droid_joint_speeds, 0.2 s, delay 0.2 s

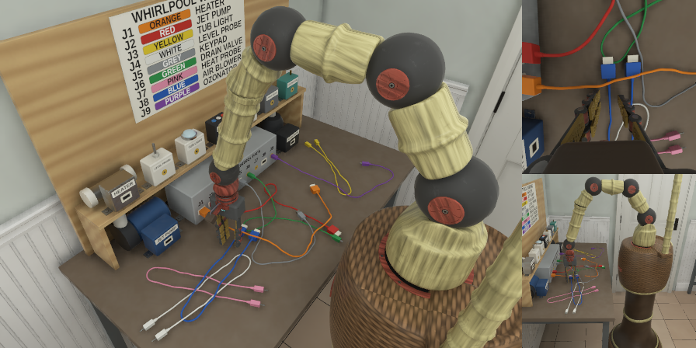R joints 11 35 43 84 -1 18 84, 548 -101 872, 0 -1 -100, -100 7 0, 36. Torso joints 413. Base. Camera 147 568 1777, 31 -70 -64, -92 -40 -1

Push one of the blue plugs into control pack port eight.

[0.22, 0.03, -0.03, -0.04, 0.01, 0.04, -0.23, 0.73, 0.000, 0.000, 0.000, 0.00]
